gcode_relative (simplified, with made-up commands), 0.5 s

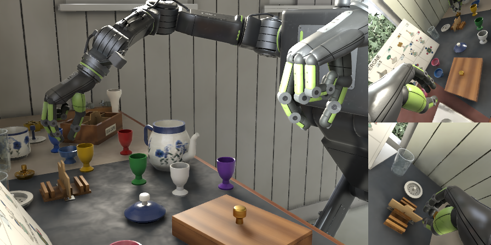R 653 -256 117, 7 -2 -100, 98 -16 7, 8, tips 15 35 124, 23 59 125, 6 58 125, -10 40 66, -21 39 60. L 523 277 232, 0 0 -100, -76 65 0, 13, tips 15 -33 125, 24 -60 125, 6 -61 126, -10 -40 66, -21 -39 60. Base. Camera 982 597 363, -59 -77 -25, -79 61 -1

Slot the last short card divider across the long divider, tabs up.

T1 G91 G1 X19.4 Y28.7 Z-16.5 A0.2 B-0.4 C-1.0 S8.0
T2 G91 G1 X-0.2 Y0.3 Z0.0 A0.0 B0.0 C0.0 S13.0
